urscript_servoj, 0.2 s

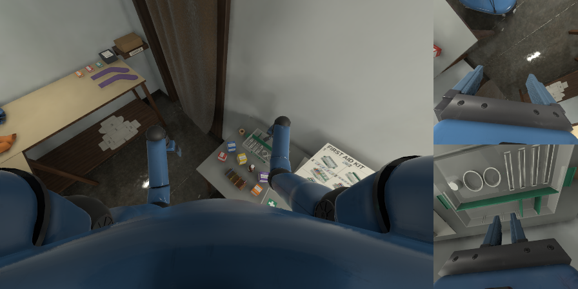R joints 17 19 71 -5 -80 29, 560 -385 108, 13 -13 -98, 71 70 0, 22. L joints 5 0 112 0 -110 -5, 435 247 195, 4 1 -100, 0 100 1, 94. Torso joints 831. Base. Camera 95 -2 938, 47 -2 -88, -3 -100 0
servoj([0.3011, 0.3369, 1.2306, -0.0912, -1.4031, 0.5020]) # right
rq_move(195) # right
servoj([0.0846, 0.0077, 1.9515, -0.0040, -1.9211, -0.0859]) # left
rq_move(0) # left
set_torso([0.831])
set_base([0.000, 0.000, 0.0000])

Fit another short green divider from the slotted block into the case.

servoj([0.4046, 0.2208, 1.4056, -0.0579, -1.4887, 0.3911]) # right
set_base([0.000, 0.000, 0.0002])
